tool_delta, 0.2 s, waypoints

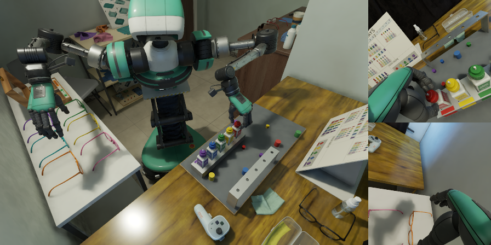R -443 429 457, 0 100 0, 22 0 -98, 96, tips 15 -12 123, 21 106 124, 4 106 125, -13 107 122, -28 104 102. L 200 583 572, -2 100 0, -73 -2 68, 31, tips 15 -24 124, 24 -70 125, 6 -70 125, -10 -40 66, -22 -39 59. Base. Camera 706, -4 70 71, 100 5 0

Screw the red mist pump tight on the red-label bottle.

R500500500500500500500 L500499500501499440499t500500500i500500500m500500500r500500500l500500500 B500500500
